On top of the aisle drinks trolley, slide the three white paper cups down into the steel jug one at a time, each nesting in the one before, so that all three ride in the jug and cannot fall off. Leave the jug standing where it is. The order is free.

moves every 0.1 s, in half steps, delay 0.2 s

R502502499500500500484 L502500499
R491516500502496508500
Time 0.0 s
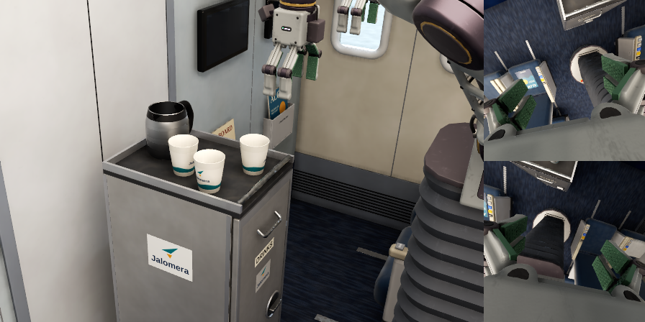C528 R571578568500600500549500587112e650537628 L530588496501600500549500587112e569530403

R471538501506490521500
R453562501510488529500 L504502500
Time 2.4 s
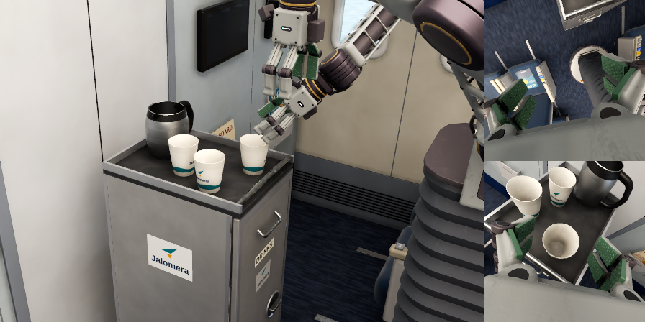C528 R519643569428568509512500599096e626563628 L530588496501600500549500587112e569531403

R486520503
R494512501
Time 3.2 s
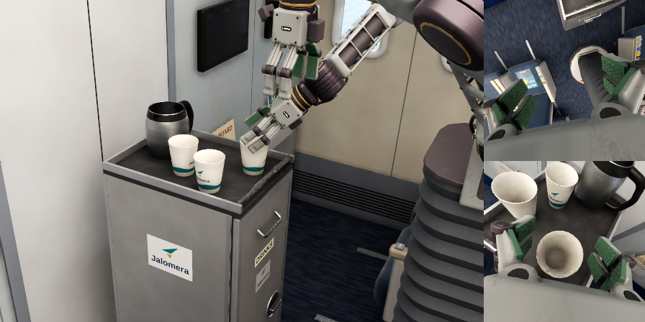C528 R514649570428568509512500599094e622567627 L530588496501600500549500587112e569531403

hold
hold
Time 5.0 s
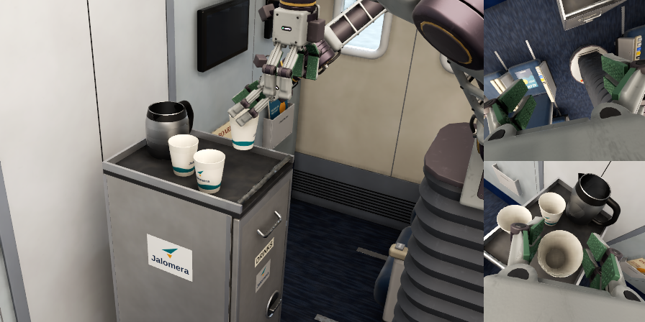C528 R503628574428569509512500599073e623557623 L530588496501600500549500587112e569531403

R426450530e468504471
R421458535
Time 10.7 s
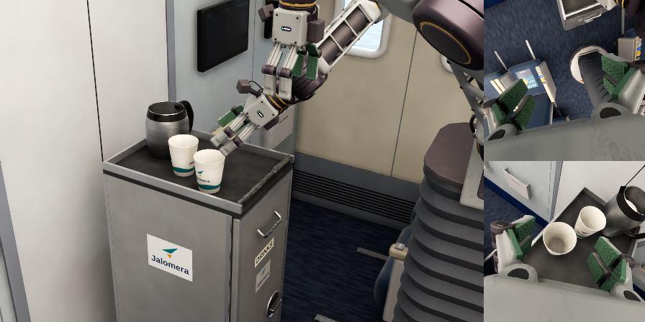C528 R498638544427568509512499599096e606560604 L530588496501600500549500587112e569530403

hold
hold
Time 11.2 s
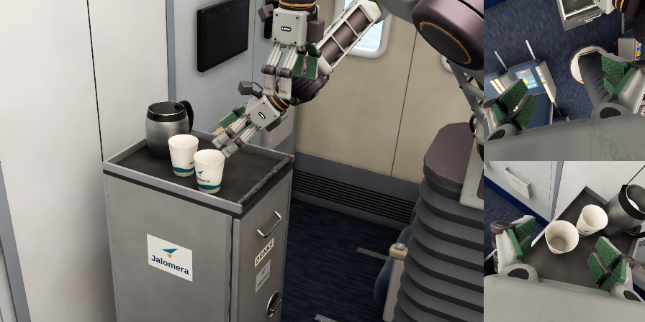C528 R498639544427568509512500599096e606560604 L530588496501600500549500587112e569530403

R452544506
R464538504
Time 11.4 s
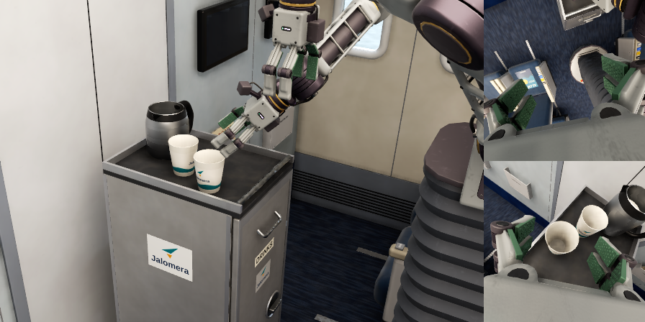C528 R494641545428568509512499599096e603564601 L530588496501600500549500587112e569530403

R481524503
R496510502
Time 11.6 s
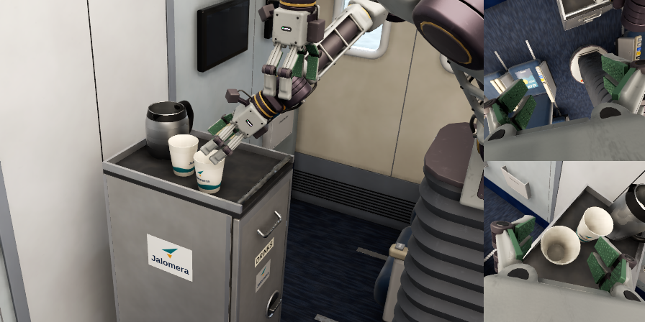C528 R488647546428569509512499599096e601567599 L530588496501600500549500587112e569530403

R503502501
hold
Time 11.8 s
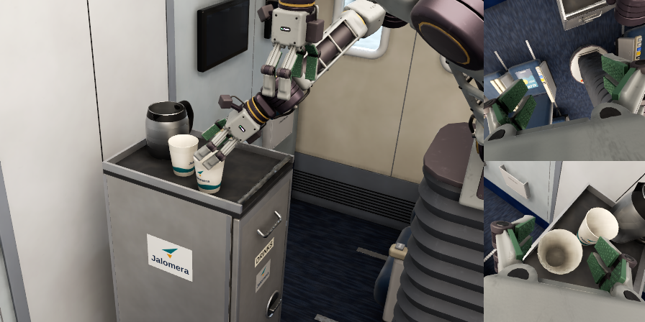C528 R487648546428568509512499599096e600569599 L530588496501600500549500587112e569530403

R503502501498500501476
hold
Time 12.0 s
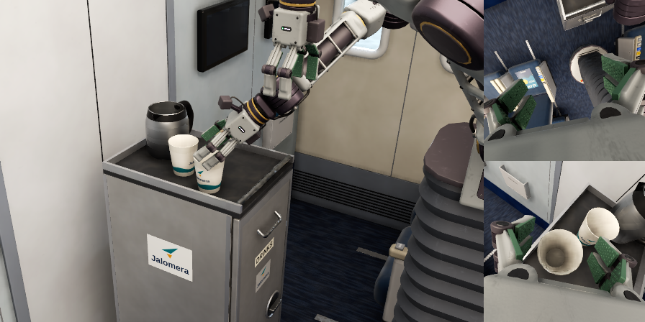C528 R487648546427568509512499599096e600569599 L530588496501600500549500587112e569530403

hold
hold
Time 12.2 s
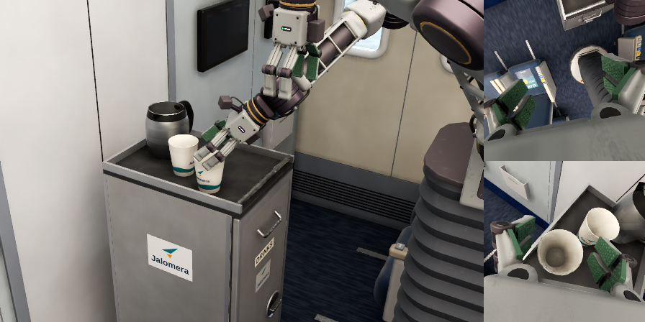C528 R487648546427568508512500599086e600569599 L530588496501600500549500587112e569530403

hold
hold
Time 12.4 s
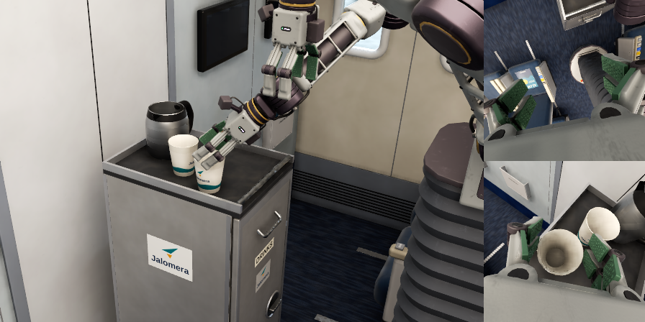C528 R487648546427568508511500599073e600569599 L530588496501600500549500587112e569530403

R503474501
R501444502e511464499
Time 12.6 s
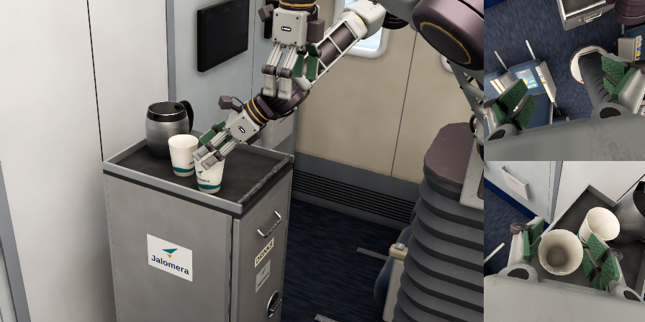C528 R487648546427568508511500599072e600569599 L530588496501600500549500587112e569530403

R497420508
R494412514
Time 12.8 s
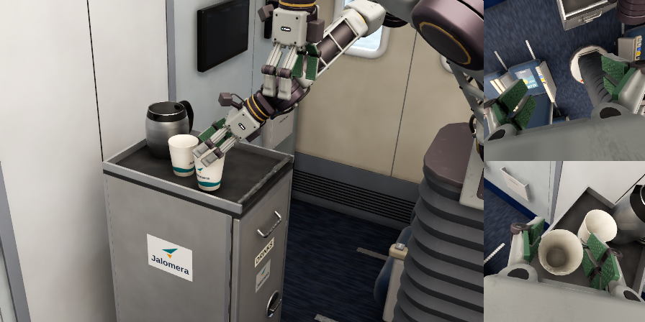C528 R487642546427568508511500599072e602565599 L530588496501600500549500587112e569530403

R484410530
R475418544
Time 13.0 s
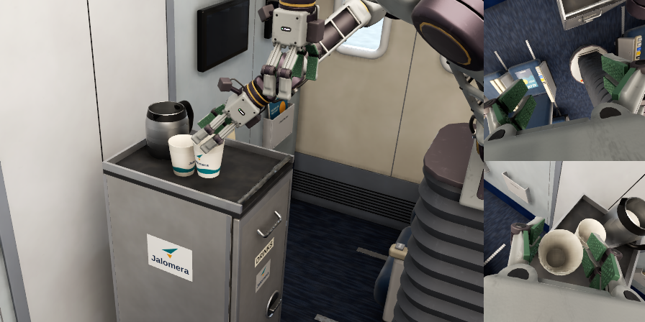C528 R485630548427568508512500599072e604561600 L530588496501600500549500587112e569531403

R468432556
R460442567
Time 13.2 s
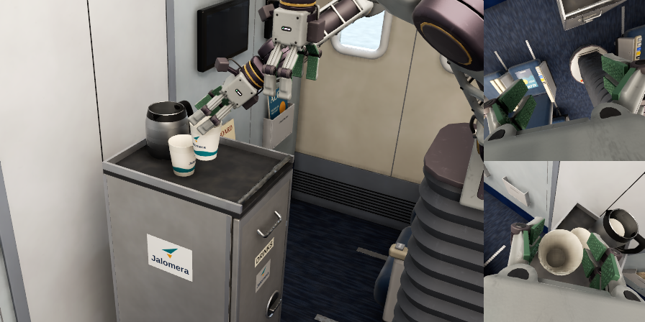C528 R483623552427568508512500599072e605558601 L530588496501600500549500587112e569530403

R454458574
R452470580
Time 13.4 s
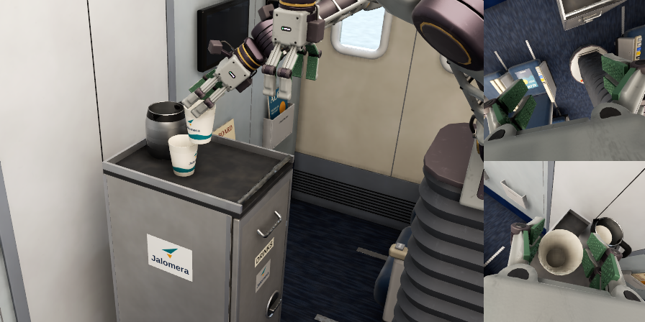C528 R477615561428568508511500599072e606558603 L530588496501600500549500587112e569530403

R452480582
R450486583
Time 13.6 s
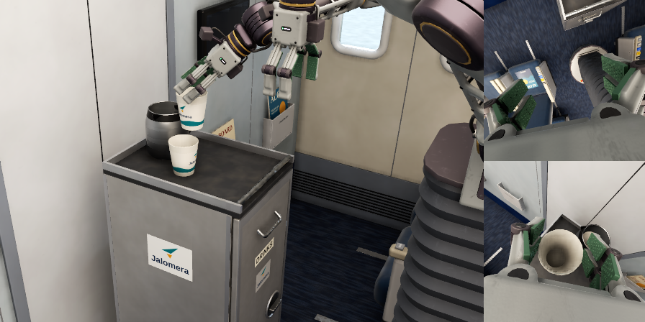C528 R472613568428569508511500599072e606560603 L530588496501600500549500587112e569530403

R450494583
R452498580
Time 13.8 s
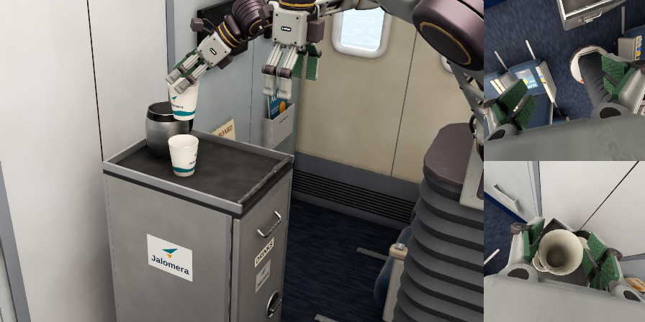C528 R465611579428569508511501599072e604564603 L530588496501600500549500587112e569530403

R458502568
R469502554
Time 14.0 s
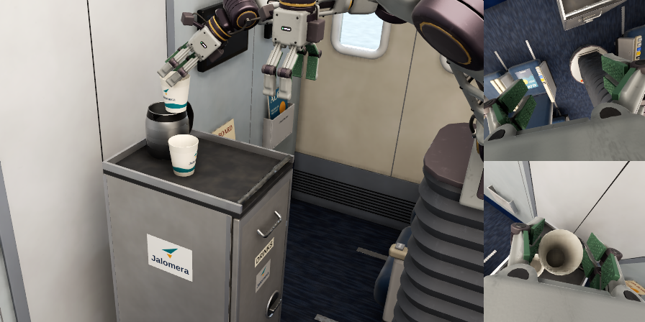C528 R461611586428569508511501599072e602569601 L530588496501600500549500587112e569530403

R486502529
R497500508
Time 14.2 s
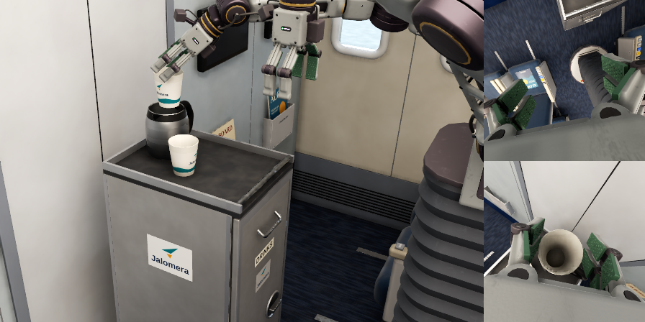C528 R456611593428569508511501599072e599573598 L530588496501600500549500587112e569530403

hold
hold
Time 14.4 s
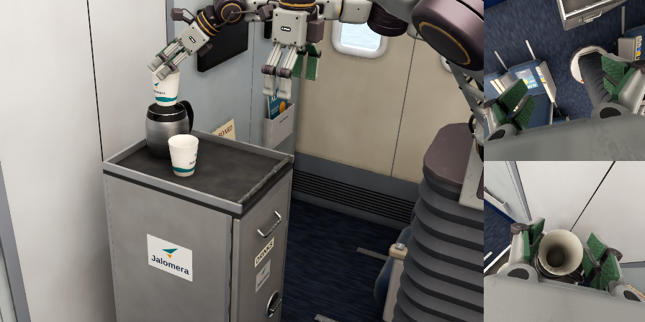C528 R456611593428568508511501599072e599573597 L530588496501600500549500587112e569531403

hold
hold
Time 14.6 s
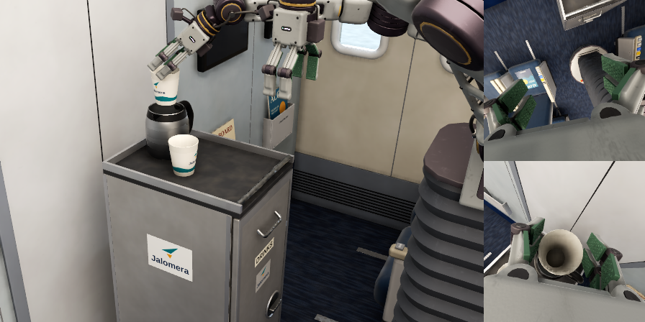C528 R456611593427568508511500599072e599573597 L530588496501600500549500587112e569531403

R505526502
R506554504
R504578504
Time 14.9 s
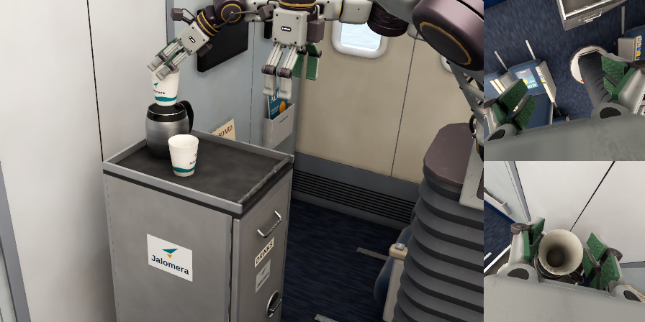C528 R456613593427568508511500599072e599574597 L530588496501600500549500587112e569530403

R504584503
R504572498
